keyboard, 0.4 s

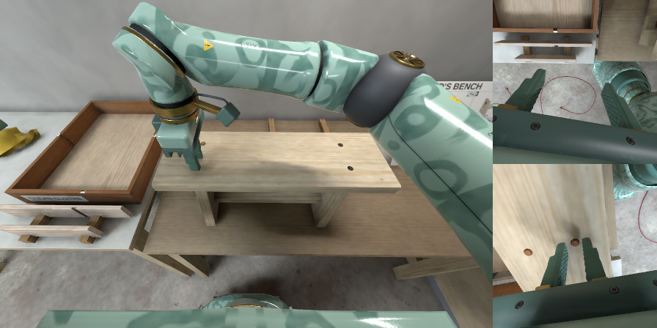R -108 299 244, 0 100 0, -1 0 -100, 21. L -404 166 213, 0 100 1, 97 0 -23, 77. Base. Head 0 52. Camera 1327, 0 79 61, 100 0 0

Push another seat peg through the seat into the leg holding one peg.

R> x20
